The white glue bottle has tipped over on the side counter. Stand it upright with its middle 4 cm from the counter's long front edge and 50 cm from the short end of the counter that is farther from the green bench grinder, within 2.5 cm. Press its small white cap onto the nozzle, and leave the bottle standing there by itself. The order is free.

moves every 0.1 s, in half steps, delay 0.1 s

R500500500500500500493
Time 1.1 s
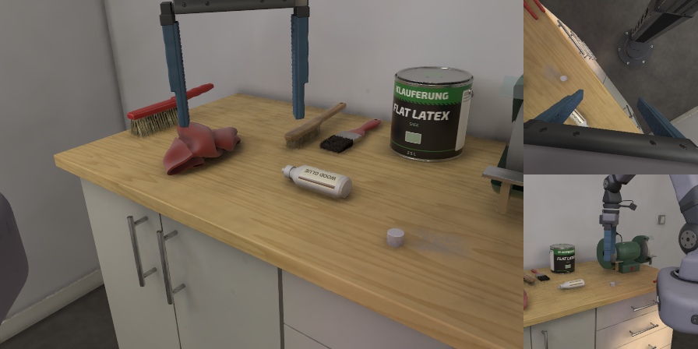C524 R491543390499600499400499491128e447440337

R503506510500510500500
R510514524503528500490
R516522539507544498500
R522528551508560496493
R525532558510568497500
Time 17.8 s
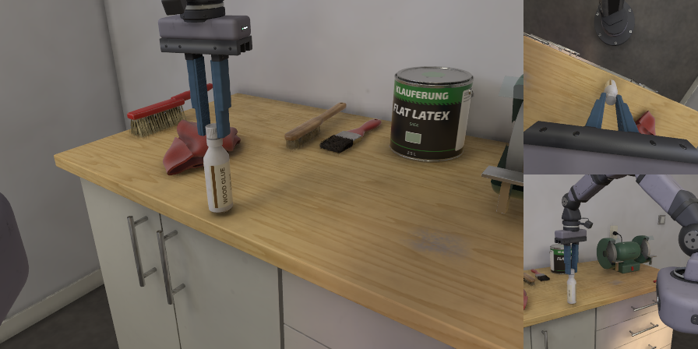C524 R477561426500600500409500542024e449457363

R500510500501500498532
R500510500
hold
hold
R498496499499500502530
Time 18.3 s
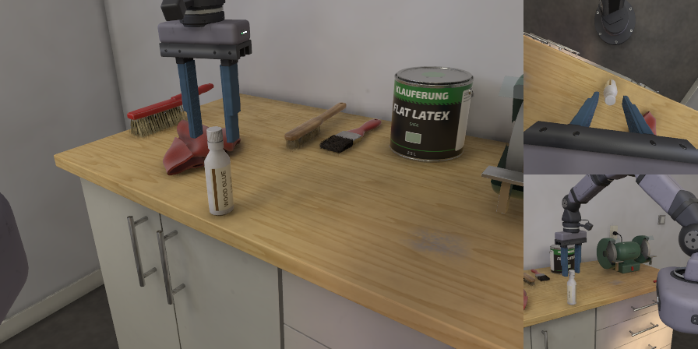C524 R477562426500600501409500542056e449457363

R496474492
R491448481500500500532
R484430464
R478426452500500500513
R482438460
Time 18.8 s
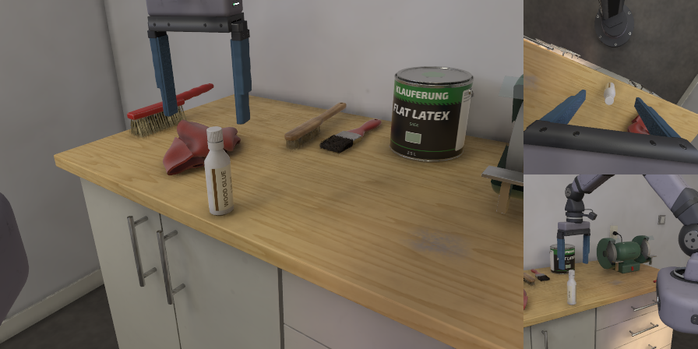C524 R475550421500600501409500542127e447451357

R489458475
R495478489
hold
hold
hold
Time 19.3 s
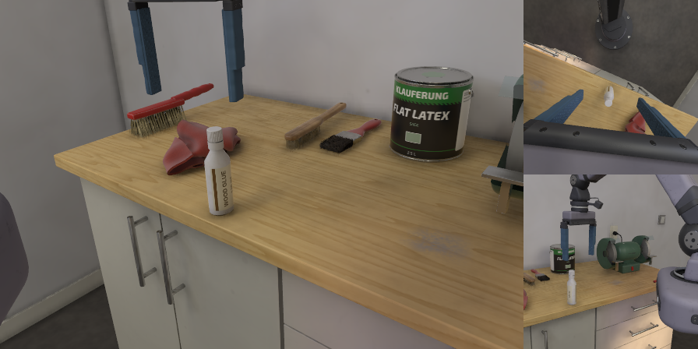C524 R473542416500600501409500542128e443445350

hold
hold
hold
hold
hold
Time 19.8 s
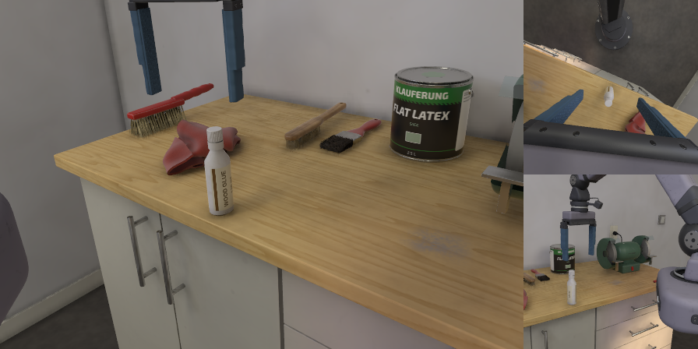C524 R473542416500600500409500542128e443445350

hold
hold
hold
hold
hold
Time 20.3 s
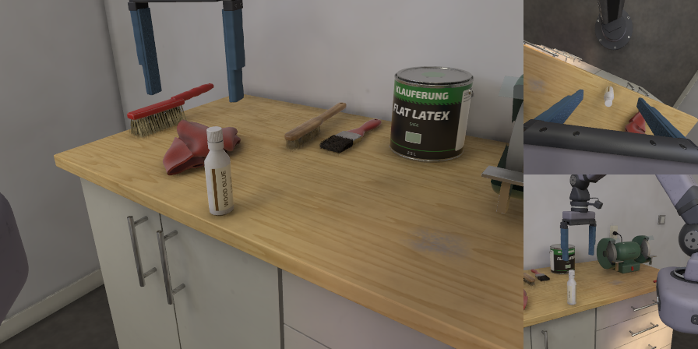C524 R473542416500600500409500542128e443445350

done
